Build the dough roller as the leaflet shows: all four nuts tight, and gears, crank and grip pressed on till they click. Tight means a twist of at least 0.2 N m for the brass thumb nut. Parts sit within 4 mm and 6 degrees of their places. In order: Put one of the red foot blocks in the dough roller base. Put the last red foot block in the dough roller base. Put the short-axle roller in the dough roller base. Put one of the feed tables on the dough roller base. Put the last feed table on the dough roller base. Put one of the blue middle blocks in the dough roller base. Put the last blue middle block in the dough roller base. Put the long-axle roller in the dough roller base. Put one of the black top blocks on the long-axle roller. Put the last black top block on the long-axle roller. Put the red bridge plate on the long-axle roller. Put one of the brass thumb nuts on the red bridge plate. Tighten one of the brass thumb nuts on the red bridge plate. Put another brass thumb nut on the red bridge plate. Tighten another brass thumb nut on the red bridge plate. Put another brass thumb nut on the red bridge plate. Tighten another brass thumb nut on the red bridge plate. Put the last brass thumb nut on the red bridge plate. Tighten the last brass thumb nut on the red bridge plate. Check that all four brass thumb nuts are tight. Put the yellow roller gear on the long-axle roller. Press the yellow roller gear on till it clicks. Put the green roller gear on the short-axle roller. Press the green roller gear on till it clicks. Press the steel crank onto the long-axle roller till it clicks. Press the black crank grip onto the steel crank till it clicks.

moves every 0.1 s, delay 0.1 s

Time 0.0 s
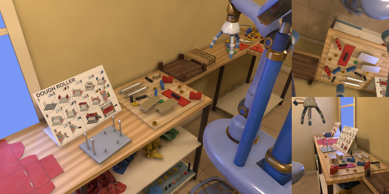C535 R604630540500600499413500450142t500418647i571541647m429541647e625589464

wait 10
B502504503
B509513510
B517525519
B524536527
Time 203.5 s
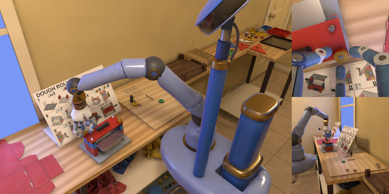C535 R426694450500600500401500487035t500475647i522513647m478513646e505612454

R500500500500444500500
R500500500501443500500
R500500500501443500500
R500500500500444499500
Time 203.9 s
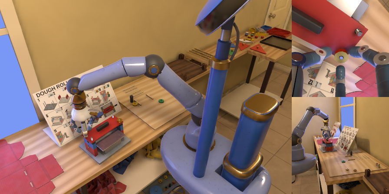C535 R426694450500600500444500417035t500475647i522513647m478513646e505613459

R500500500500444499500
R499500500500444500500
R500499500500444500500
R500499500500444500500
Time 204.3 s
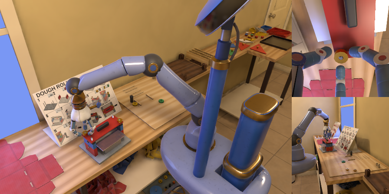C535 R425694450500600500513500401035t500475647i522513647m478513646e504614464

R500500500500444500500e499502507
R499500499500444501500
R500501499501444501500
R500502500501445500500t500504500i498499500m502499500
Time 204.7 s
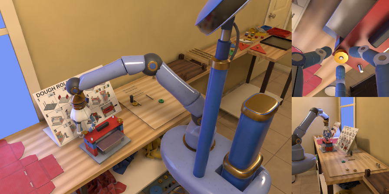C535 R425694450500600500588500452035t500475647i522513647m478513646e504615468

R500503500500454500500t500509500i493496500m507496500
R500504500500466500500t500506500i492495500m508495500
R501502499500481500500t500504498i495497498m505497498
Rt500507497i491495496m509495496
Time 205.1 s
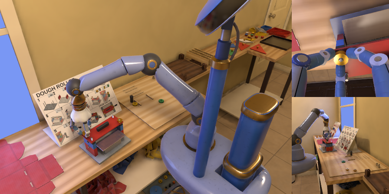C535 R425695450500600500599500511023t500481647i517510647m483510647e503617472

R500500500t500508496i491495495m509495495
Rt500506498i493496497m507497497
R500500500500502500500
R500500500500513500500
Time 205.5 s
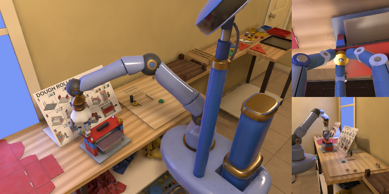C535 R425695450500600500599500513020t500483646i516510646m484509646e503617472

R500499501500527500500i493495497
R500499501500541500500
R501500501500551500500
R501500501499555500500t500506497i491495495m508495496
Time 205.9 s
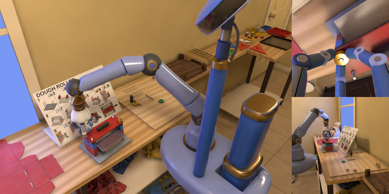C535 R425695450500600500595500467020t500483646i517509646m484510646e503616470

R501500501499556500500t500507497i490495495m509495496
R501500501500557500500i489495495
R501499500500556500500m510495495
R501499500500556500500i490494495
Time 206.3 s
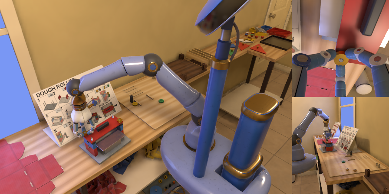C535 R425696450500600500539500408020t500483646i516509646m484509646e504615466

R501499500500556500500
R501499500500556500500
R501500500499556500500
R501499500499556500500
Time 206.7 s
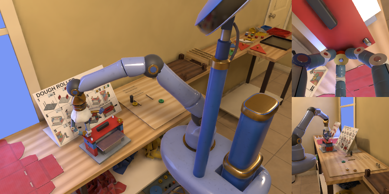C535 R426696450500600500458500409020t500483646i516509646m484510646e504613461

R500499500500556500500
R500499500500556500500
R500499500500557500500
R500499500500557500500
